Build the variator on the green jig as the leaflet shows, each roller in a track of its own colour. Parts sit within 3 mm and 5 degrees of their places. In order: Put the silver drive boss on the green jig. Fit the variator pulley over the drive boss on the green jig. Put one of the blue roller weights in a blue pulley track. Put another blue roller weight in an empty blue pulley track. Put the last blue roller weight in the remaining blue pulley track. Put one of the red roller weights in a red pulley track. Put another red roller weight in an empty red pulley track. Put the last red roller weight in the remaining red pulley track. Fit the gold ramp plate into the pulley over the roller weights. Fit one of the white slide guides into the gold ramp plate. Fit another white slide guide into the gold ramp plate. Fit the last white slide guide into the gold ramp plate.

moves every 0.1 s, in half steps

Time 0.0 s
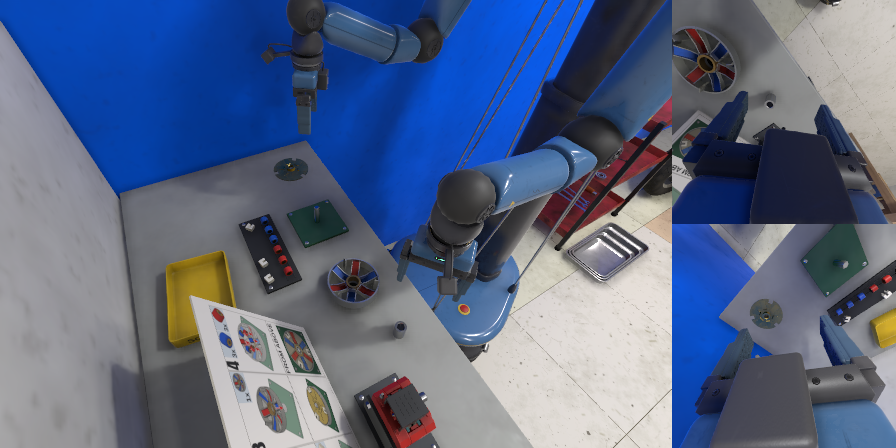C550 R481616432497600497491497400094e550582468 L542638331500600500592500460094e609588374

L500500500500500500460
R496496504496522504500 L508500509500484506460
R490490510491558511500 L519502523503458514460
R488486514487582513500 L528506532505438520500
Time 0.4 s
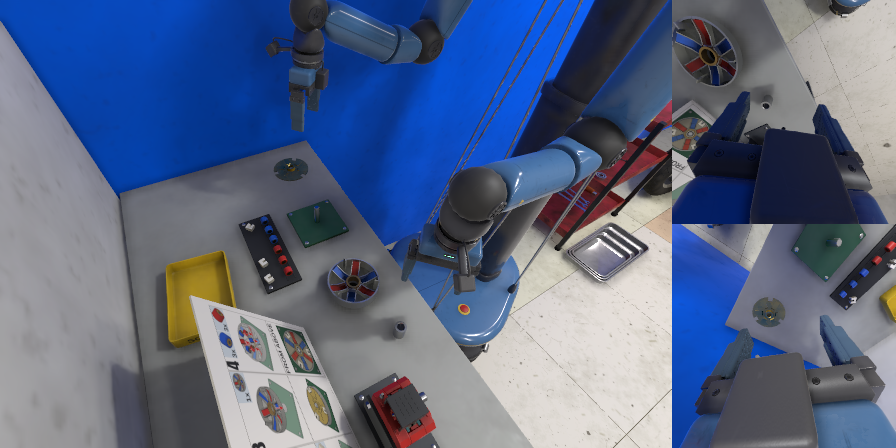C550 R479615433490599495464492407094e552583469 L544639334493600500598507481082e613590376

R490486515483588514500 L528504532510428524460
R488486514479588512500 L525504531514424526466
R488488514476588512500 L525504531517424526500
R486488511473588510500 L524504530521424524500
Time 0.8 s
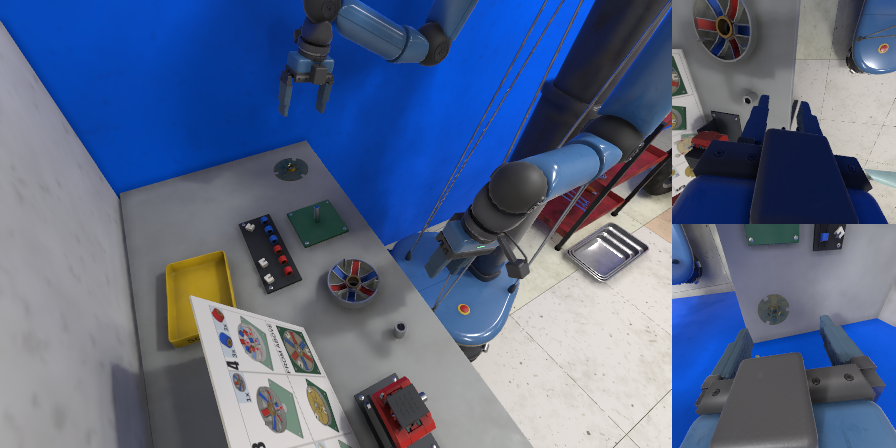C550 R477612436476596490416474453094e557586473 L550640341473596501589524538041e628594385

R487490510470586509500 L524504530525426523500
R489488511466584508500 L524504530528428523500
R487486513465582507500 L524504530531428523500
R487486513460582505500 L526502530535430525500
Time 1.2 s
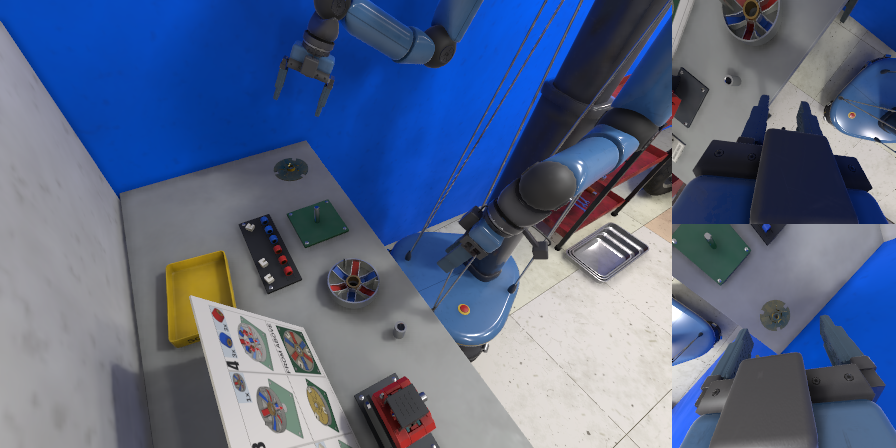C550 R473609439462591485408465519094e562589476 L555641348455589502550523583041e642595395

R489488511457582505500 L526502530538432525500
R489488511453580504500 L525502531538440522500
R487486513450578504500 L526504530535450519500
R486486514449574502500 L520502520524466513500
